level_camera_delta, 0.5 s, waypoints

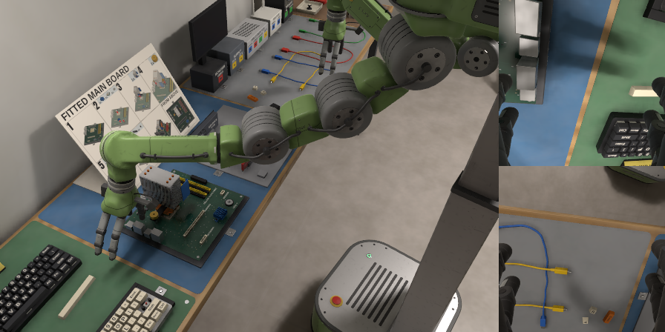R 263 771 1321, 0 100 0, -32 0 -95, 126, tips 18 -74 147, 18 74 147, -18 74 147, -18 -74 147. L -331 862 673, -19 97 -12, -27 -17 -95, 126, tips 19 74 146, 18 -73 146, -18 -74 146, -18 73 147. Base. Camera 930, -1 69 72, 100 2 0

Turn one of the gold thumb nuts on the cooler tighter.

R500500500500501500500 L519504509500500500500t501500500i500500500m500500500 B500500500
